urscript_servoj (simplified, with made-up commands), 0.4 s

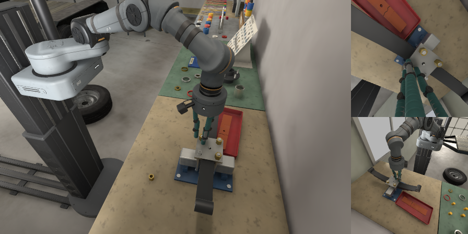R joints -39 60 62 55 -21 75 -120, 641 -79 162, 0 -1 -100, 98 -21 0, 28. Torso joints 888. Base. Camera 633 -539 669, -14 72 -68, 98 21 2
servoj([-0.6878, 1.0547, 1.0769, 0.9621, -0.3710, 1.3006, -2.0881])
rq_move(199)
set_torso([0.888])
set_base([0.000, 0.000, 0.0000])

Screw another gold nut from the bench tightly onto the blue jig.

servoj([-0.6161, 0.9736, 1.0319, 1.0574, -0.3439, 1.2412, -2.8080])
rq_move(227)
set_torso([0.887])
set_base([0.000, 0.000, -0.0001])
